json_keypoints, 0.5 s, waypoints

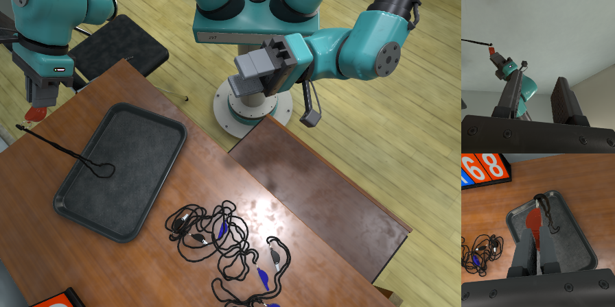R 676 -384 503, 58 -40 -71, -57 -82 -1, 9. L 649 2 564, 49 -84 23, 1 26 96, 40. Camera 900 29 907, -33 -9 -94, -10 99 -6
{"right": {"points": [606.1, -335.1, 587.5, 684.2, -371.7, 502.8, 667.6, -395.3, 502.6]}, "left": {"points": [590.8, 103.2, 536.6, 649.6, 10.0, 592.8, 649.3, -5.8, 534.7]}}

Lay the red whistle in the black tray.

{"right": {"points": [592.9, -327.9, 394.5, 668.0, -367.5, 309.1, 656.5, -383.9, 308.9]}, "left": {"points": [590.9, 103.1, 536.5, 649.6, 9.9, 592.8, 649.3, -5.9, 534.7]}}
